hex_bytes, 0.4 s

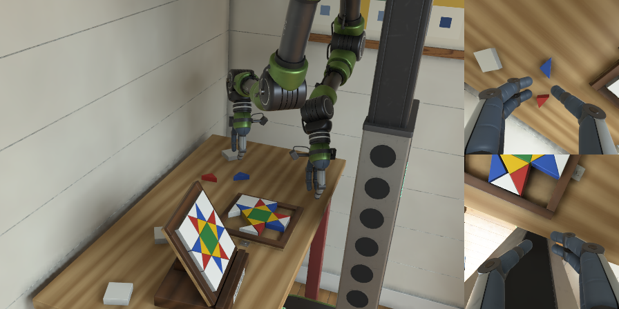R 266 754 1292, 0 100 0, -11 0 99, 29, tips 0 -24 146, 12 22 146, -12 23 146. L 43 740 1506, -5 99 16, 17 16 -97, 29, tips 0 23 145, 12 -23 147, -12 -22 147. Base. Camera 846, 1 45 89, 100 -3 0

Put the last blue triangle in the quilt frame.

801806800800800800C4280080080080080080080080080086681F9EA74980B799C55800800800800800800800800800800800800
